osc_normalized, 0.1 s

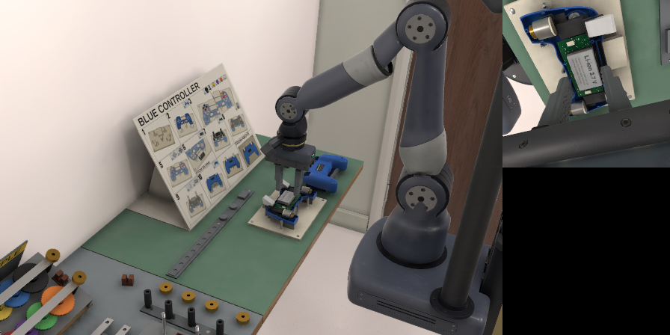R 374 24 72, -1 0 -100, 100 0 -1, 37. Base. Camera -60 1180 858, 36 -78 -51, -90 -44 4

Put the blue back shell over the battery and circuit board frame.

[-0.012, -0.137, 0.026, 0.000, 0.000, 0.000, 0.12, 0.000, 0.000, 0.000]
